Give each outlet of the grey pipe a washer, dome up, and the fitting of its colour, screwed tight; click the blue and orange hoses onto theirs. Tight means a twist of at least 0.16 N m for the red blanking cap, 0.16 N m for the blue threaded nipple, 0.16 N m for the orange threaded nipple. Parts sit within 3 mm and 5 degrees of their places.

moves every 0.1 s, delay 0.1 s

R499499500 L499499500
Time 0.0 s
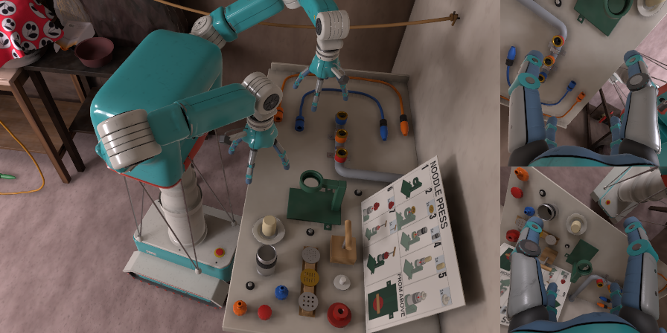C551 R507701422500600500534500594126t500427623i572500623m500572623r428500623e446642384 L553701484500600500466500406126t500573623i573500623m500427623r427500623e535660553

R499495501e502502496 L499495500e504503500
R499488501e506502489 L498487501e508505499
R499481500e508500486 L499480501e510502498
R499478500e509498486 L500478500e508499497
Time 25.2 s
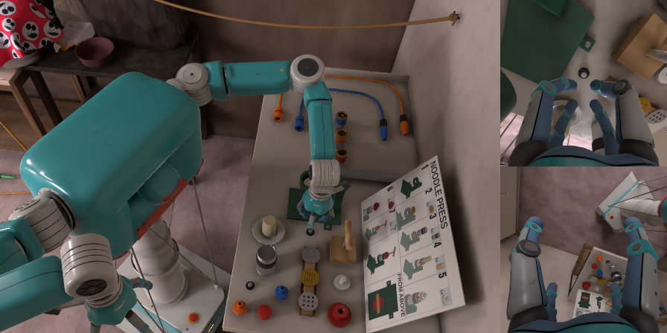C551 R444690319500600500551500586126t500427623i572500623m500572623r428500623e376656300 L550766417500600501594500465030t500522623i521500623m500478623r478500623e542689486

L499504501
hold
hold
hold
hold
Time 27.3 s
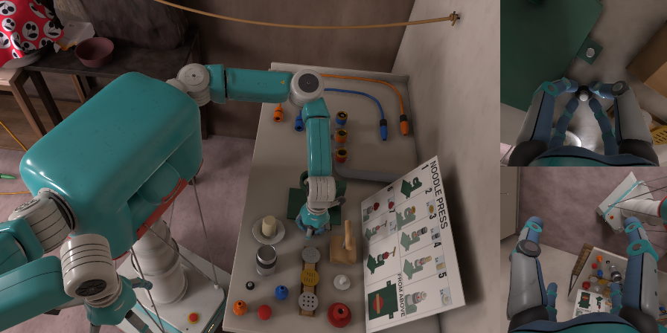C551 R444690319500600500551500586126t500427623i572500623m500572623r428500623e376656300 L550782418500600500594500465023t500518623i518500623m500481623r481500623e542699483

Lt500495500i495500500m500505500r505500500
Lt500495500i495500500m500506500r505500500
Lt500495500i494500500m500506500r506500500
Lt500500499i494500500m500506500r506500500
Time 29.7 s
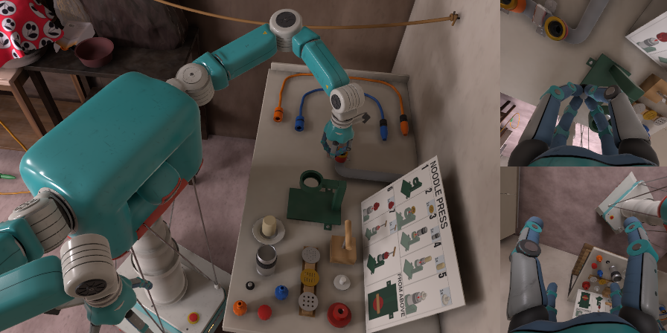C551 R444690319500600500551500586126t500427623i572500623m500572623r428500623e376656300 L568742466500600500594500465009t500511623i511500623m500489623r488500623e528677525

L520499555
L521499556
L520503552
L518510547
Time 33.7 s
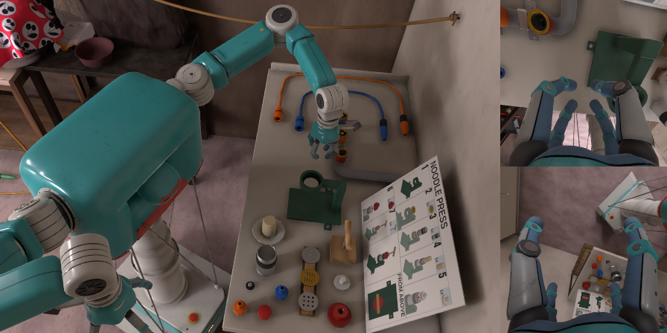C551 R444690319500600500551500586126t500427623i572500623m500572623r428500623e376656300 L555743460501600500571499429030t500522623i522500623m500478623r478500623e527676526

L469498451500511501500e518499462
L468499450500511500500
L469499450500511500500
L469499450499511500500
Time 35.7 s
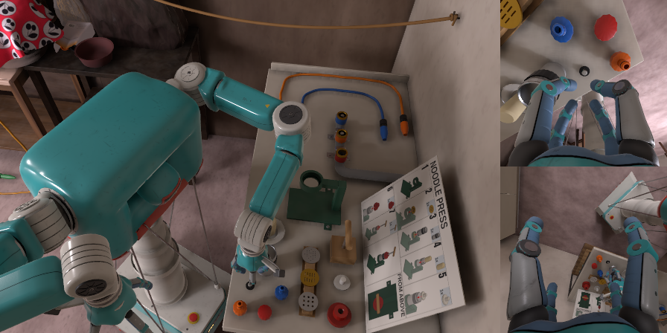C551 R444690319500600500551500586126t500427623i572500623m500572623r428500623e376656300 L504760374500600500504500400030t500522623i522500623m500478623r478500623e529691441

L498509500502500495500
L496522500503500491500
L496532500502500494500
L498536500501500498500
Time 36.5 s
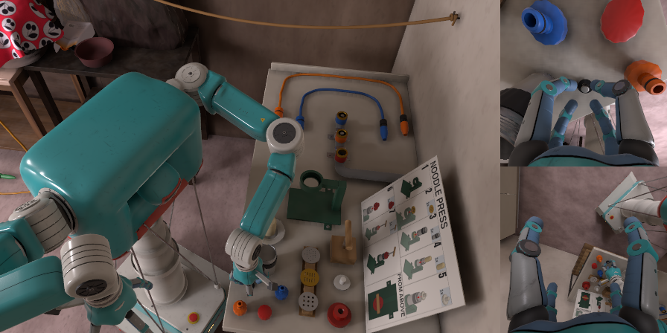C551 R444690319500600500551500586126t500427623i572500623m500572623r428500623e376656300 L503779374508600503504503400030t500522623i522500623m500478623r478500623e525700435

L500505500
hold
Lr500500501
L500500501
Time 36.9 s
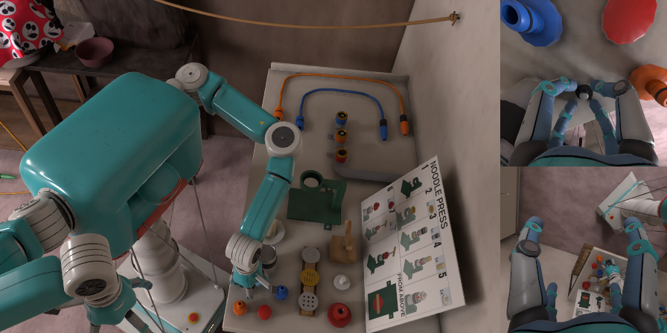C551 R444690319500600500551500586126t500427623i572500623m500572623r428500623e376656300 L503782374508600503504503400030t500522623i522500623m500478623r479500622e524702435

Lt500496500i496500500m500503500r502500501
Lt500495500i495500500m500504500r503500501
Lt500495500i495500500m500504500r504500501
Lt500495500i494500500m500504500r504500500
Lt500495500i494500500m500504500r505500500
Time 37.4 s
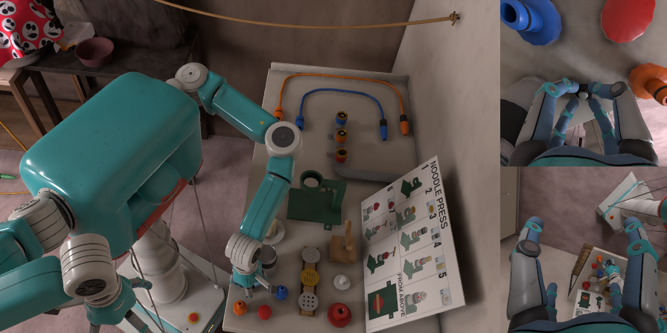C551 R444690319500600500551500586126t500427623i572500623m500572623r428500623e376656300 L502782374508600503504503400023t500517623i518500623m500481623r481500623e524702435

Lt500495500i494500500m500504500r505500500
Lt500501500i494500499m500505500
Lt500501500i493500499m500505500r499500500
Lt500499500i497500499m500501500r502500500
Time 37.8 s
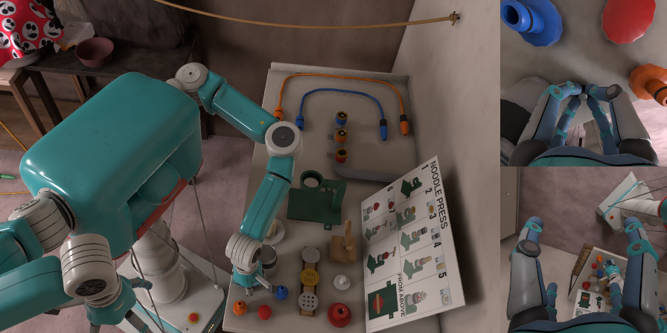C551 R444690319500600500551500586126t500427623i572500623m500572623r428500623e376656300 L503782374508600503504502400014t500513623i513500624m500485623r484500623e524702435

Lt500495499i494500497m500504498r505500498
L499499501
L499489501
L500474500
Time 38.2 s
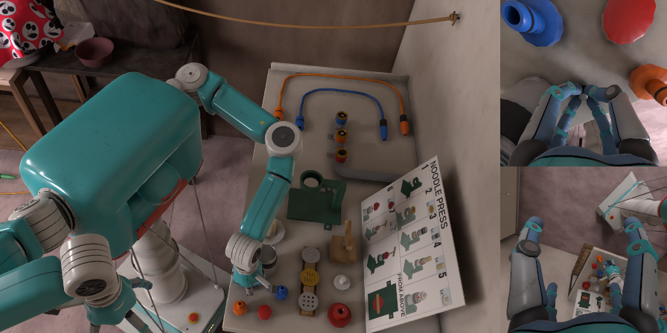C551 R444690319500600500551500586126t500427623i572500623m500572623r428500623e376656300 L503782374508600503504503400012t500511623i512500624m500486623r485500623e524702435

L500457500
L499446501
L499441501
L500442502
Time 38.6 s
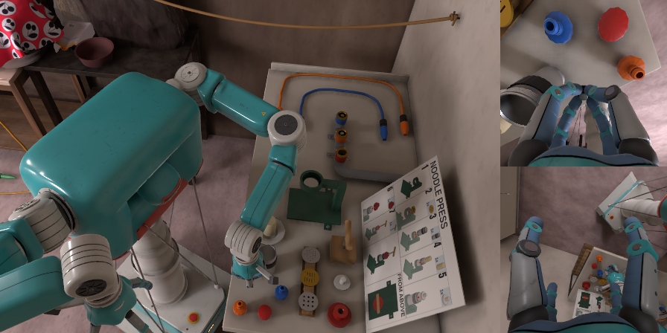C551 R444690319500600500551500586126t500427623i572500623m500572623r428500623e376656300 L503766374508600503504502400010t500511623i512500624m500487623r485500623e526692437

L506449510
L513460520
L523477533500500501500
L530492543e523492548
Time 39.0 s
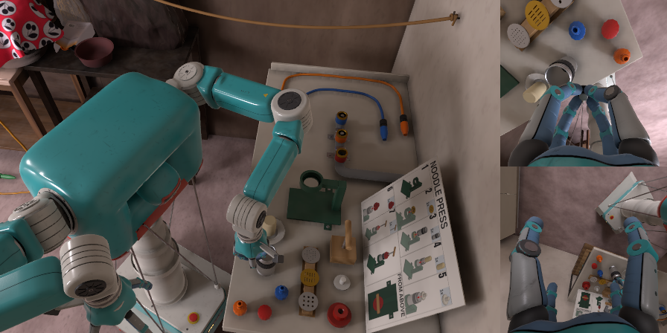C551 R444690319500600500551500586126t500427623i572500623m500572623r428500623e376656300 L506745378508600503504502400010t500511623i512500624m500487623r485500623e529680443

L534499548500500501500e522495554
L534499549500500501500
L533499548500500501500
L534499548
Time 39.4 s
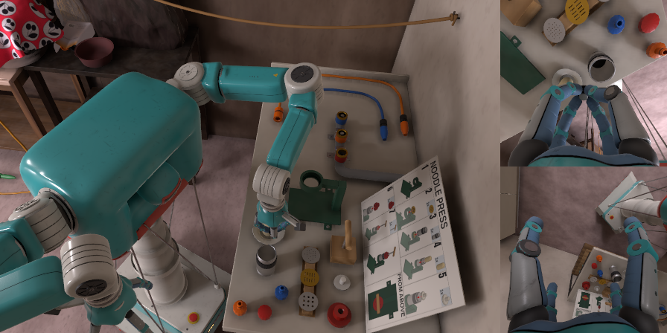C551 R444690319500600500551500586126t500427623i572500623m500572623r428500623e376656300 L520743398506600502504502400010t500511623i512500624m500487623r485500623e538678465

L534499548500500501500
L533499548
L533499548500500501500
L533499547e492497548
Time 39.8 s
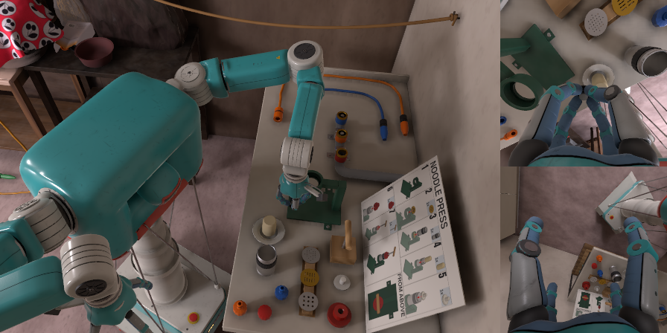C551 R444690319500600500551500586126t500427623i572500623m500572623r428500623e376656300 L535743419505600502504501400010t500511623i512500624m500487623r485500623e540678490

L534498547500500501500
L534498548
L534499548500500501500
L534499548
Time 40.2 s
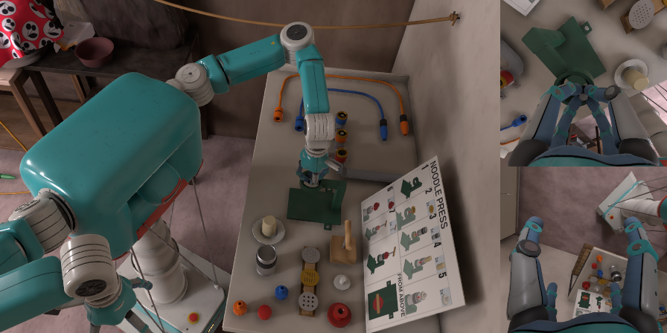C551 R444690319500600500551500586126t500427623i572500623m500572623r428500623e376656300 L549743440503600501504501400010t500511623i512500624m500487623r485500623e535678510

L533498547
L534498547500500501500
L534499548
L534500548e489499517
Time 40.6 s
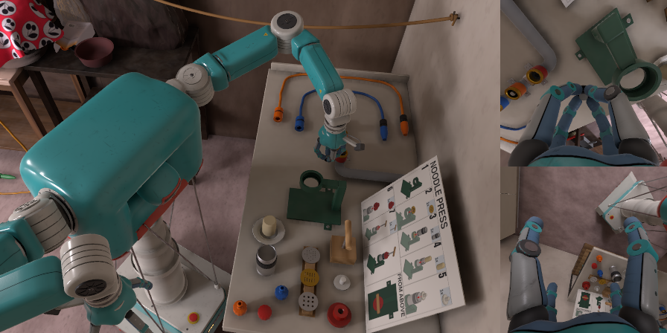C551 R444690319500600500551500586126t500427623i572500623m500572623r428500623e376656300 L564743461502600501504501400010t500511623i512500624m500487623r485500623e529678524

L531506544499500500500e492500512
L527512538499500501500
L517519524
L508520511
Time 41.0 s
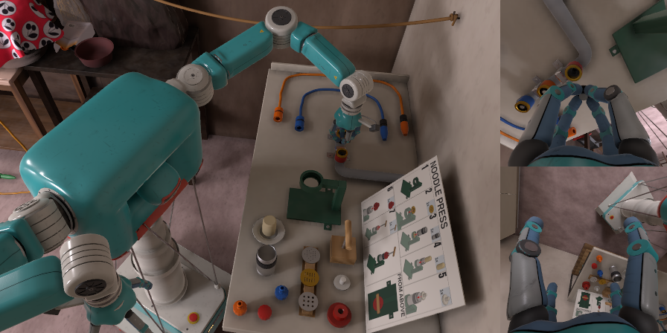C551 R444690319500600500551500586126t500427623i572500623m500572623r428500623e376656300 L577746480500600500504500400010t500511623i512500624m500487623r485500623e526679529

L502513503
hold
L499499500
hold
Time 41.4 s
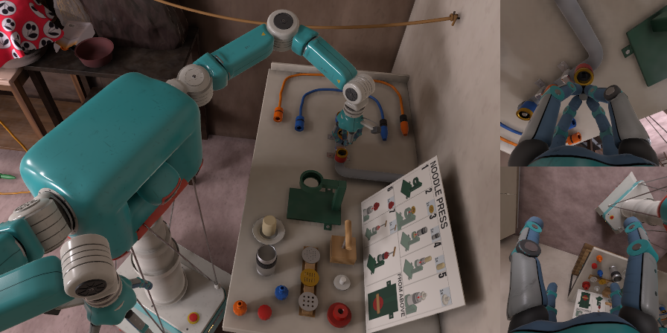C551 R444690319500600500551500586126t500427623i572500623m500572623r428500623e376656300 L580752483500600500504500400010t500511623i512500624m500487623r485500623e526681529

L499500500
L499507500
L500516499
L500521499
L500521500
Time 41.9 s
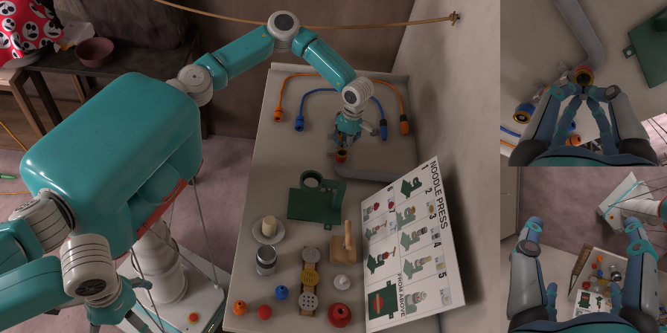C551 R444690319500600500551500586126t500427623i572500623m500572623r428500623e376656300 L580756483500600500504500400010t500511623i512500624m500487623r485500623e527682529

L500517501
L499512500
L499505500
hold
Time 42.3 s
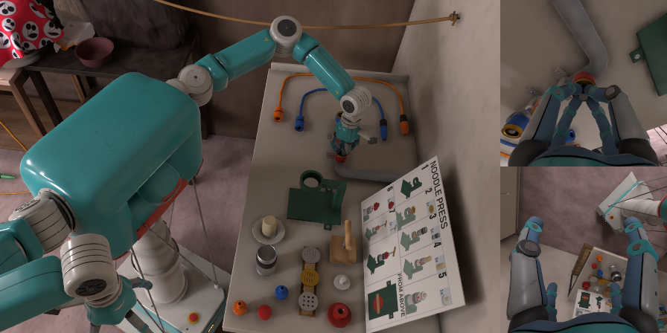C551 R444690319500600500551500586126t500427623i572500623m500572623r428500623e376656300 L580764483500600500504500400010t500511623i512500624m500487623r485500623e528685528

hold
Lt500501499i497500498m500500499r502500499
Lt500510500i507500499m500492500r494500500
L500497501t500519501i517500500m500483501r485500500
L499494501t500520501i521500500m500481501r482500500
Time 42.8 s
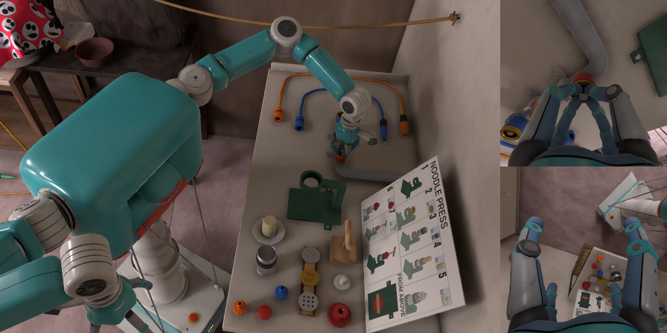C551 R444690319500600500551500586126t500427623i572500623m500572623r428500623e376656300 L580764483500600500504500400014t500513622i513500623m500486622r485500623e528686528

L499483500t500514500r485500500
L498471497500497500500r492500500
L494458490500490500500
L489452482500482500500
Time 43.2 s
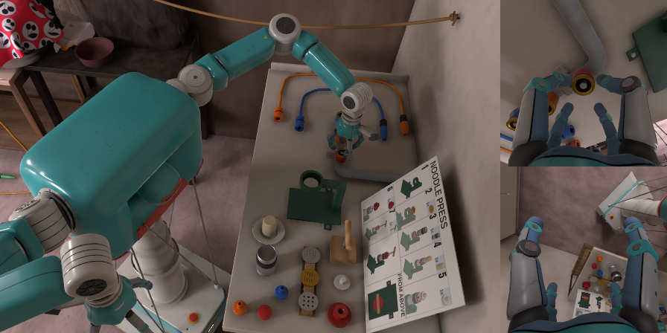C551 R444690319500600500551500586126t500427623i572500623m500572623r428500623e376656300 L580758482500600500506500400051t500533623i532500623m500468623r468500623e527683528

L482464467500479500500e502486492
L475483453500479501500e509492483
L471494447500479501500e513496477
L471498446500479500500
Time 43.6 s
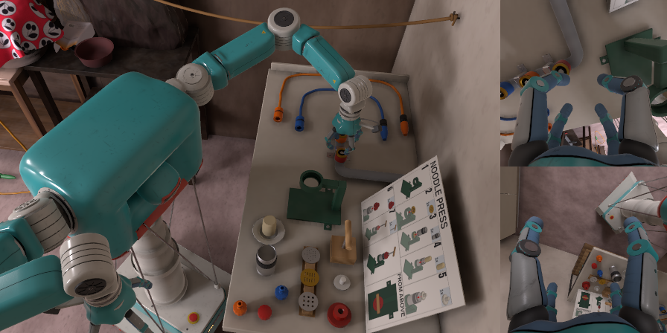C551 R444690319500600500551500586126t500427623i572500623m500572623r428500623e376656300 L572743468500600500534500406053t500534623i533500623m500467623r467500623e528678525

L470498446500479500500
L470499445499479500500
L471499445499479500500
L471498446500480501500
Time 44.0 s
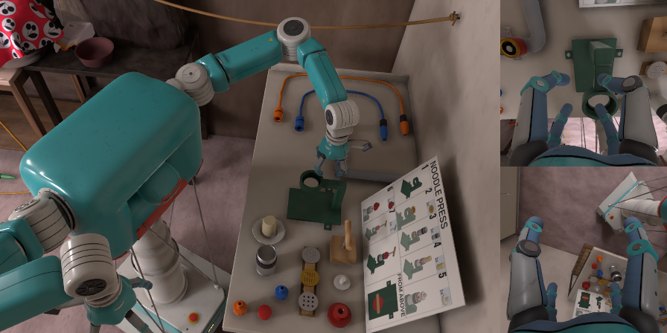C551 R444690319500600500551500586126t500427623i572500623m500572623r428500623e376656300 L560743445500600500561500421053t500534623i533500623m500467623r467500623e535678512

L471498447500480501500
L470499446500479500500e507497451
L470499446500479500500
L471498446499479500500
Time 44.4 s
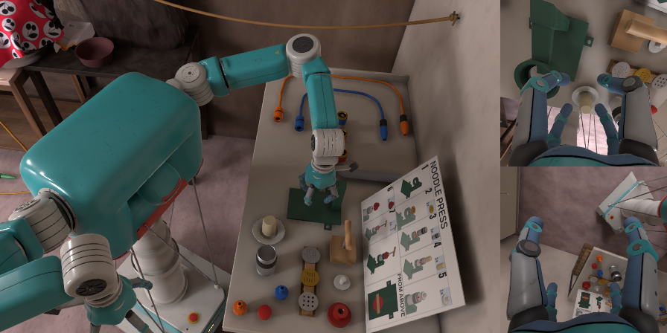C551 R444690319500600500551500586126t500427623i572500623m500572623r428500623e376656300 L548743421500600500582500443053t500534623i533500623m500467623r467500623e540678492

L471499445499479500500
L471499446500480500500
L471498446500480500500
L471498446499480500500
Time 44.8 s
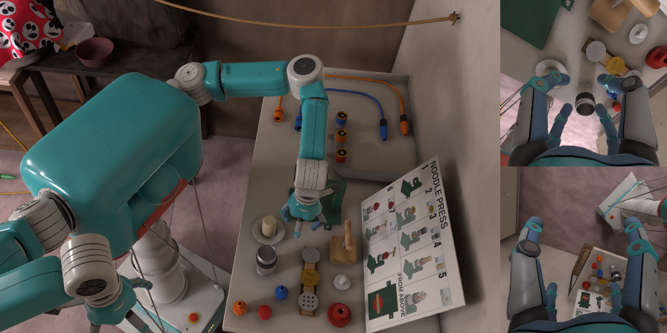C551 R444690319500600500551500586126t500427623i572500623m500572623r428500623e376656300 L535743397500600500595500470053t500534623i533500623m500467623r467500623e538678468

L470499446499479500500
L471500447500479500500
L471504447500479500500
L473512451500479500500
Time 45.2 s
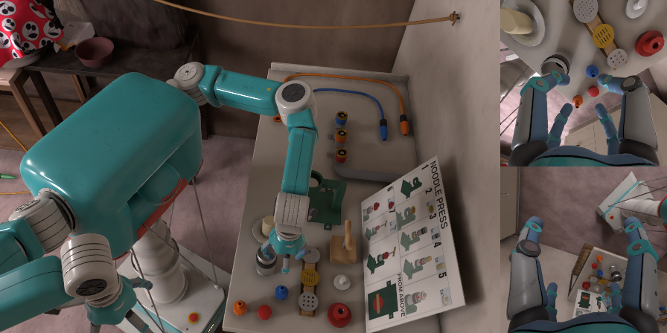C551 R444690319500600500551500586126t500427623i572500623m500572623r428500623e376656300 L523743372500600500600500501053t500534623i534500623m500467623r467500623e529680444

L479528462499478500500
L486541475499479500500
L492540486499484500500
L496528492499490499500
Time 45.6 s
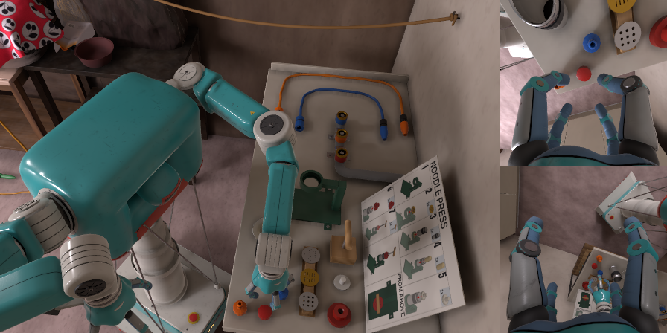C551 R444690319500600500551500586126t500427623i572500623m500572623r428500623e376656300 L514755355500600500595500533053t500534623i533500623m500467623r467500623e517688427

L498514496500495499500
L499504500500498500500
hold
hold
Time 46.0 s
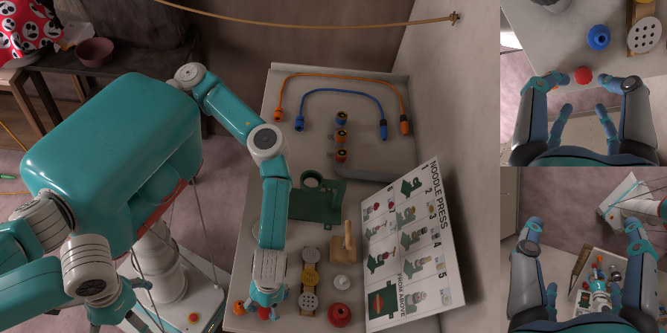C551 R444690319500600500551500586126t500427623i572500623m500572623r428500623e376656300 L513763353500600500591500542053t500534623i533500623m500467623r467500623e514693424

L499509500
L499520500
L499528500
L500529500
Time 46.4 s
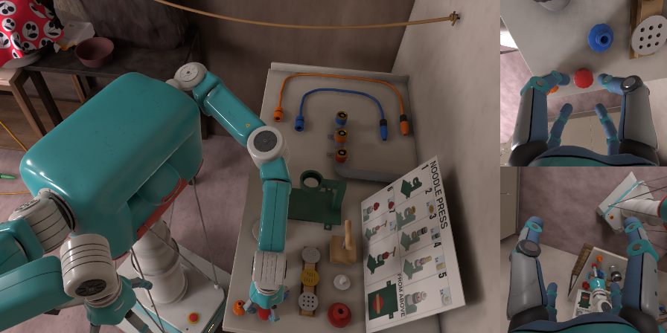C551 R444690319500600500551500586126t500427623i572500623m500572623r428500623e376656300 L513768353500600500591500542053t500534623i533500623m500467623r467500623e514696424

L500525501
L499517501
L499509500
L499502500
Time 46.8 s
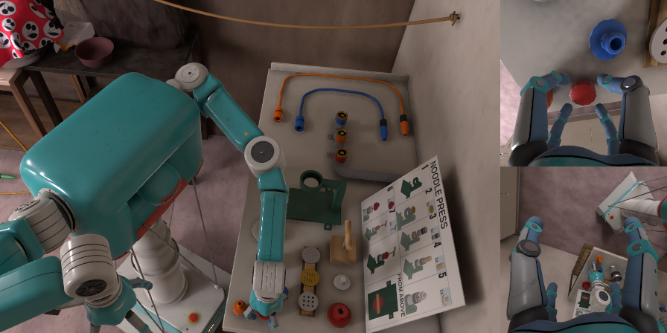C551 R444690319500600500551500586126t500427623i572500623m500572623r428500623e376656300 L513779353500600500591500542053t500534623i533500623m500467623r467500623e512703423

hold
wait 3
Lt500495500i495500500m500505500r505500500
hold
Lt500495500i495500500m500505500
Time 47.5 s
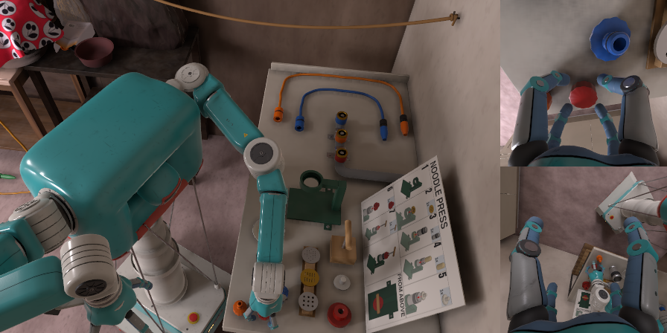C551 R444690319500600500551500586126t500427623i572500623m500572623r428500623e376656300 L513779353500600500591500542051t500533623i533500623m500468623r468500623e511704422

Lt500495500i495500500m500505500r505500500
Lt500495500i495500500m500505500r504500500
Lt500495500i495500500m500505500r504500500
Lt500495500i495500500m500505500r505500500
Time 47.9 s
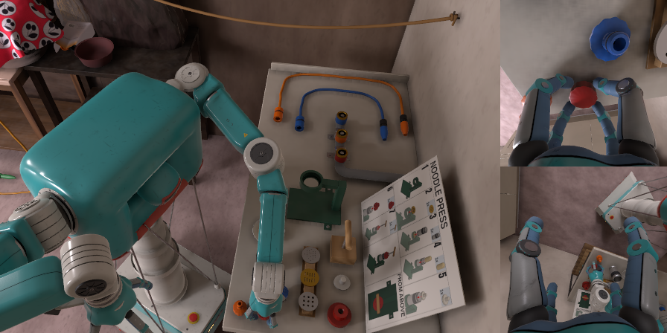C551 R444690319500600500551500586126t500427623i572500623m500572623r428500623e376656300 L513779353500600500591500542038t500526623i526500623m500474623r473500623e511704422

Lt500501500i499500500m500501500
Lt500499499i498500499m500502499r501500500
Lt500493497i490500496m500511496r508500497
Lt500486495i482500492m500518492r516500493
Lt500484493i478500490m500523489r521500490
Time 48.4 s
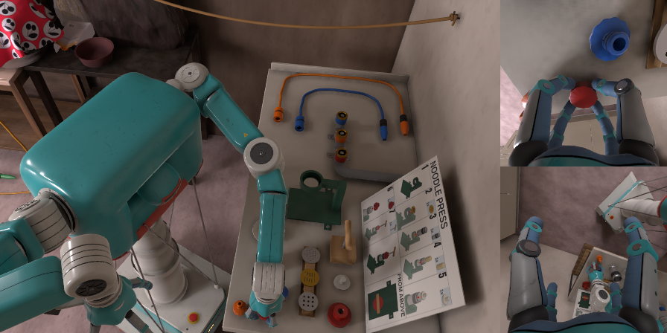C551 R444690319500600500551500586126t500427623i572500623m500572623r428500623e376656300 L513779353500600500591500542035t500524623i524500623m500476623r476500623e511704422

L500492501
L500480501
L501464504500497500500
L503452508500490500500
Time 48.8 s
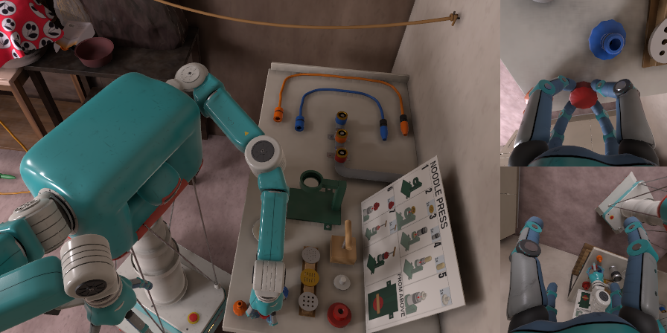C551 R444690319500600500551500586126t500427623i572500623m500572623r428500623e376656300 L513776353500600500591500542032t500523623i523500623m500477623r477500623e512701423

L505444512500486500500
L506443514500485500500
L509446519500484500500
L514454529500482501500
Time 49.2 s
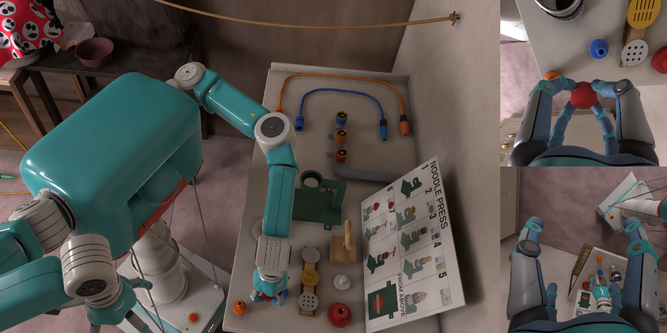C551 R444690319500600500551500586126t500427623i572500623m500572623r428500623e376656300 L515754358500600500582500557032t500523623i523500623m500477623r477500623e519686429

L520467540500482501500
L525483548501483500500
L526494551501484500500
L526498553500484500500
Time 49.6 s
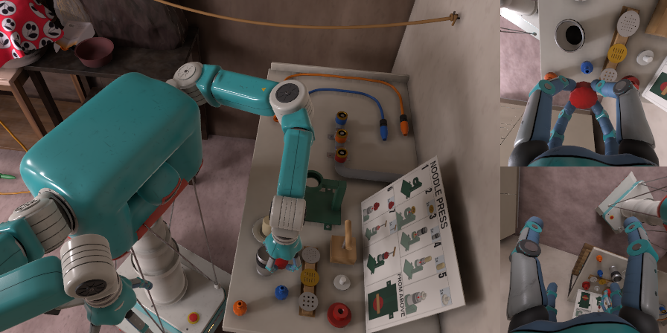C551 R444690319500600500551500586126t500427623i572500623m500572623r428500623e376656300 L523740374500600500564500577032t500523623i523500623m500477623r477500623e529675445

L527499553500484500500e517491551
L527499553500484500500e513493550
L527499552500485500500e509494550
L527499552501485501500
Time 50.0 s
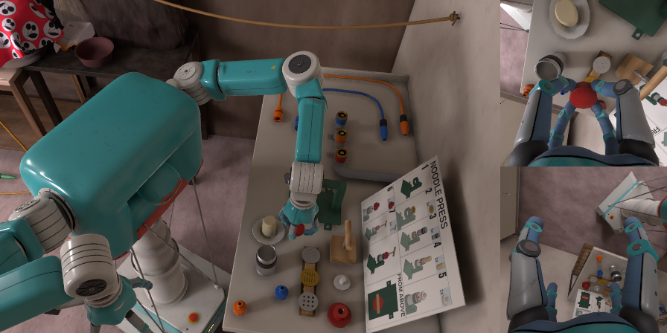C551 R444690319500600500551500586126t500427623i572500623m500572623r428500623e376656300 L535739397500600499543500590032t500523623i523500623m500477623r477500623e537671468

L527498553501485501500
L526499552500485500500
L526499552500485499500
L527498552500484500500
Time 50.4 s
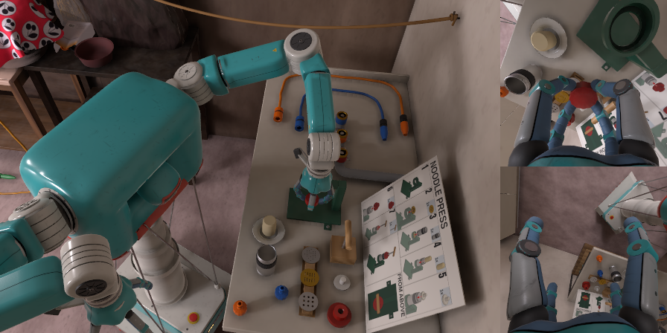C551 R444690319500600500551500586126t500427623i572500623m500572623r428500623e376656300 L547740420500600500522500598032t500523623i523500623m500477623r477500623e538670490

L527498552501484500500
L527499552501485500500
L527499552500485500500
L527499553500484500500e486501534
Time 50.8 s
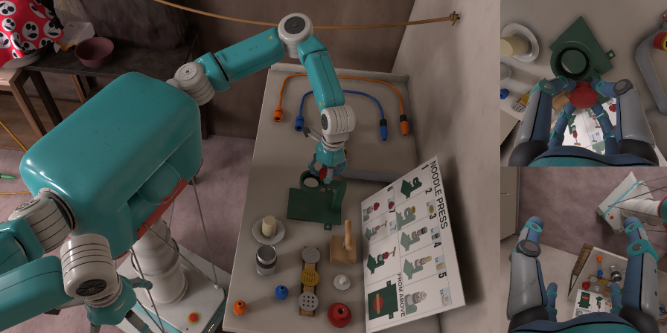C551 R444690319500600500551500586126t500427623i572500623m500572623r428500623e376656300 L559740442500600500498500600032t500523623i523500623m500477623r477500623e534671509

L527499552500484500500e486500529
L527498551500485500500e487501525
L526499551500485500500
L525500549500485500500
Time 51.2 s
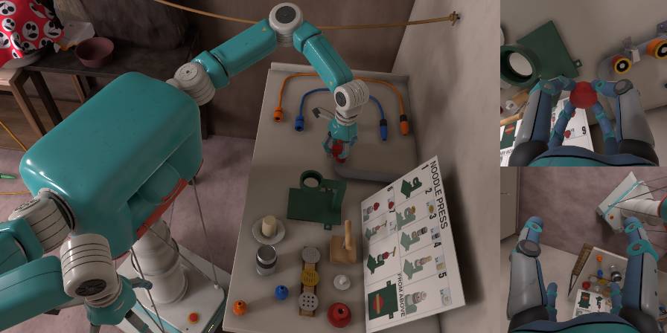C551 R444690319500600500551500586126t500427623i572500623m500572623r428500623e376656300 L571740466500600500475500597032t500523623i523500623m500477623r477500623e528671522

L520505540501487500500
L513512524501490499500
L506512511500494499500
L502506504
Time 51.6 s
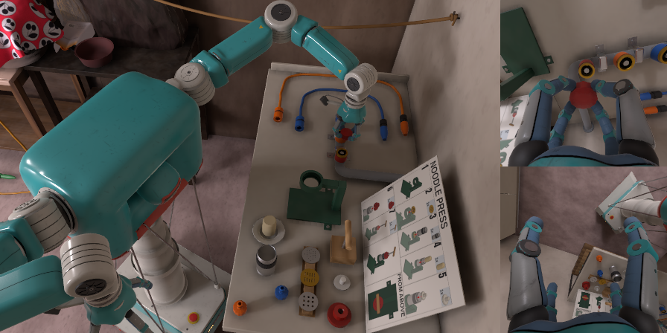C551 R444690319500600500551500586126t500427623i572500623m500572623r428500623e376656300 L579743482500600500457500590032t500523623i523500623m500477623r477500623e525673528

hold
hold
hold
L499508499500497500500
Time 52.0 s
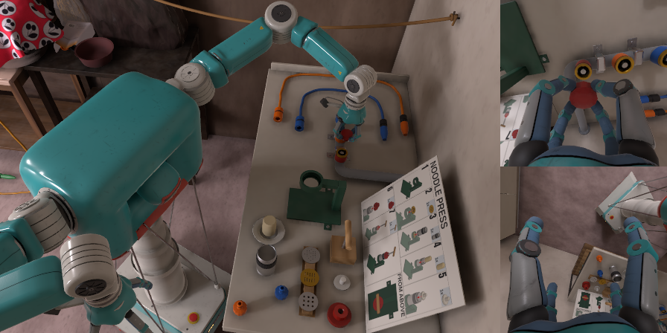C551 R444690319500600500551500586126t500427623i572500623m500572623r428500623e376656300 L580745483500600500455500589032t500523623i523500623m500477623r477500623e525674528

L499518499500494500500
L500526500
L500529500
L499524500m500521490r520501490
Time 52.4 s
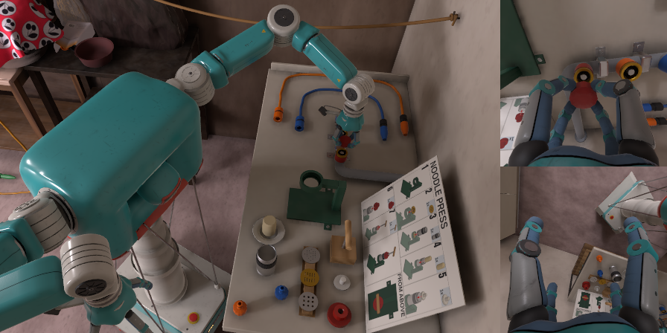C551 R444690319500600500551500586126t500427623i572500623m500572623r428500623e376656300 L580754483500600500450500587032t500523623i523500623m500477623r477500623e526676527

L499516500
L500512500
L500510500
L499505500
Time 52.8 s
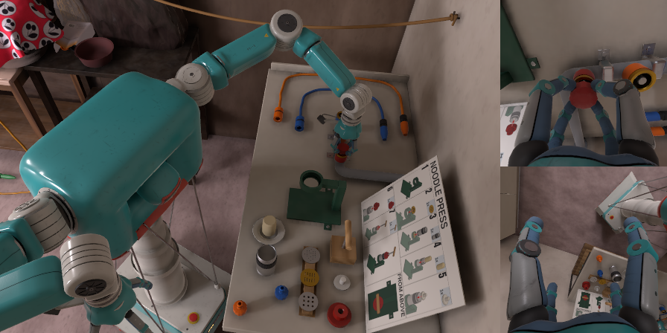C551 R444690319500600500551500586126t500427623i572500623m500572623r428500623e376656300 L580761483500600500450500587032t500523623i523500623m500477623r477500623e528679526

L499500500
hold
hold
L499499500500507500500
L499499500500517500500
